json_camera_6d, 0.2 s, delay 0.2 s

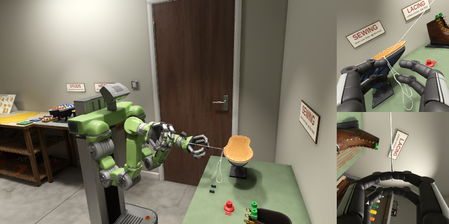R 7 105 772, 66 15 -74, 26 -97 3, 0, tips 18 -7 130, 18 5 131, -18 6 130, -18 -6 130. L 204 192 1087, 79 11 -61, -52 66 -54, 22, tips 18 19 131, 18 -19 131, -18 -19 131, -18 19 131. Base. Camera 1444, -5 -97 -24
{"right": {"position": [0.007, 0.105, 0.772], "rotation": [0.710, 0.211, 0.672, 0.258, -0.966, 0.030], "gripper": 0.000, "thumb": [0.018, -0.007, 0.130], "index": [0.018, 0.005, 0.131], "middle": [-0.018, 0.006, 0.130], "ring": [-0.018, -0.006, 0.130]}, "left": {"position": [0.204, 0.192, 1.087], "rotation": [-0.342, -0.742, -0.576, -0.516, 0.661, -0.545], "gripper": 0.022, "thumb": [0.018, 0.019, 0.131], "index": [0.018, -0.019, 0.131], "middle": [-0.018, -0.019, 0.131], "ring": [-0.018, 0.019, 0.131]}, "base": [0.000, 0.000, 0.000]}

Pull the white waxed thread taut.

{"right": {"position": [-0.086, 0.077, 0.685], "rotation": [0.710, 0.212, 0.671, 0.259, -0.965, 0.030], "gripper": 0.000, "thumb": [0.018, -0.005, 0.128], "index": [0.018, 0.001, 0.128], "middle": [-0.018, 0.001, 0.127], "ring": [-0.018, -0.001, 0.128]}, "left": {"position": [0.186, 0.177, 1.052], "rotation": [-0.570, -0.451, -0.686, -0.399, 0.883, -0.249], "gripper": 0.022, "thumb": [0.018, 0.019, 0.131], "index": [0.018, -0.018, 0.131], "middle": [-0.018, -0.018, 0.131], "ring": [-0.018, 0.018, 0.131]}, "base": [0.000, 0.000, 0.000]}
